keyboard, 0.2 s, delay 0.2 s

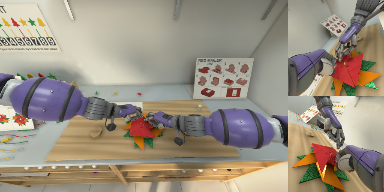R 54 466 282, -29 95 10, -64 -27 72, 14, tips 27 79 96, 26 109 123, 4 108 124, -10 41 66. L -57 428 291, 13 99 3, -70 12 -70, 12, tips 27 -78 97, 24 -103 125, 6 -106 125, -10 -40 66. Base. Head 0 41. Camera 511, 0 65 76, 100 0 0

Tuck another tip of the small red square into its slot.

R> x3 middle 0 -1 0 L> a15 w7 k2 j2
